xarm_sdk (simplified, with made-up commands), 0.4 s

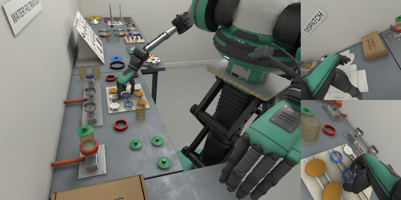R 347 -384 22, 1 0 -100, 100 6 1, 36, tips 15 12 124, 15 81 125, 7 44 74, -10 40 66, -21 39 59. L 440 270 287, 1 0 -100, -100 0 -1, 96, tips 15 12 123, 21 -106 124, 4 -106 125, -13 -107 122, -28 -104 102. Camera 714 330 585, -48 -64 -60, -82 57 3
right.set_servo_cartesian([346.9, -384.1, 21.8, 179.3, -0.1, 93.3])
right.set_gripper_position(318)
right.move_thumb(14.8, 11.8, 124.5)
right.move_index(14.8, 81.4, 125.4)
right.move_middle(6.7, 43.9, 73.8)
right.move_ring(-9.7, 40.4, 65.7)
right.move_little(-21.1, 39.3, 59.2)
left.set_servo_cartesian([439.5, 269.8, 287.0, -179.5, 0.2, -90.0])
left.set_gripper_position(850)
left.move_thumb(15.1, 12.0, 123.1)
left.move_index(21.1, -105.7, 124.2)
left.move_middle(4.0, -106.3, 125.3)
left.move_ring(-12.5, -106.8, 121.6)
left.move_little(-28.1, -104.4, 102.2)

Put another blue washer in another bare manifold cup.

right.set_servo_cartesian([346.9, -384.1, 21.4, 179.2, -0.1, 93.2])
right.set_gripper_position(252)
right.move_thumb(14.8, 17.0, 124.5)
right.move_index(14.8, 76.2, 125.4)
right.move_middle(6.8, 43.9, 73.9)
right.move_ring(-9.8, 40.5, 65.3)
right.move_little(-20.9, 39.3, 59.3)
left.set_servo_cartesian([439.6, 269.7, 287.0, -179.5, 0.2, -90.0])
